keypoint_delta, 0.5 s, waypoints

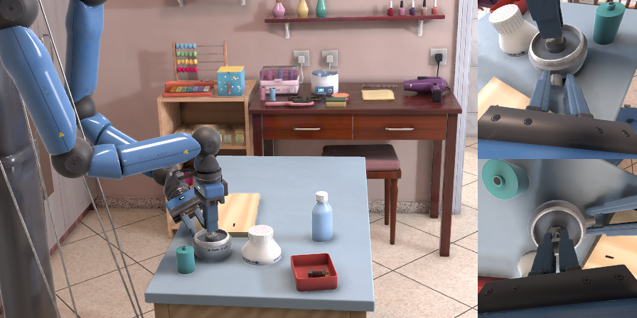R -104 750 1647, 0 100 0, -36 0 93, 12. L -133 798 1710, 46 50 -73, -88 35 -32, 23. Base. Camera 830, -1 33 94, 100 4 0

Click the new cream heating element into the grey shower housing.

R500498500496501511505501489 L501499500499501500499501500 B500500500
